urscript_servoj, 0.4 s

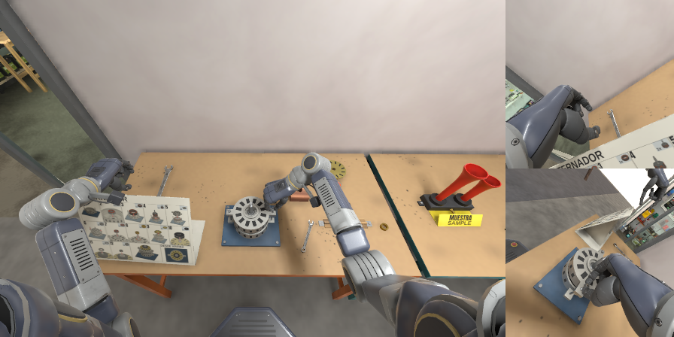R joints 16 32 -31 67 55 -91 -85, 474 -73 149, 0 3 -100, -16 99 3, 0, tips 15 37 124, 16 58 125, 6 45 63, -10 43 56, -22 42 51. L joints 72 16 -36 108 40 -67 -29, 493 389 306, 40 0 -92, -92 0 -40, 21, tips 15 -22 125, 15 -71 125, 6 -44 74, -10 -40 66, -21 -39 60. Torso joints 805. Base. Head 0 50. Camera 111 1 812, 64 0 -77, 0 -100 0
servoj([0.2798, 0.5568, -0.5455, 1.1631, 0.9535, -1.5921, -1.4788]) # right
rq_move(255) # right
set_thumb([0.015, 0.037, 0.124]) # right
set_index([0.016, 0.058, 0.125]) # right
set_middle([0.006, 0.045, 0.063]) # right
set_ring([-0.010, 0.043, 0.056]) # right
set_little([-0.022, 0.042, 0.051]) # right
servoj([1.2482, 0.2775, -0.6209, 1.8855, 0.7038, -1.1703, -0.5062]) # left
rq_move(200) # left
set_thumb([0.015, -0.022, 0.125]) # left
set_index([0.015, -0.071, 0.125]) # left
set_middle([0.006, -0.044, 0.074]) # left
set_ring([-0.010, -0.040, 0.066]) # left
set_little([-0.021, -0.039, 0.060]) # left
set_torso([0.805])
set_base([0.000, 0.000, 0.0000])
set_head([0.0013, 0.8715])

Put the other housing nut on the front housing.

servoj([0.2785, 0.5588, -0.5445, 1.1486, 0.9538, -1.5848, -1.4889]) # right
set_thumb([0.016, 0.047, 0.121]) # right
set_index([0.017, 0.048, 0.121]) # right
set_ring([-0.011, 0.044, 0.055]) # right
rq_move(201) # left
set_thumb([0.015, -0.021, 0.125]) # left
set_middle([0.006, -0.043, 0.074]) # left
set_base([0.000, 0.000, -0.0002])
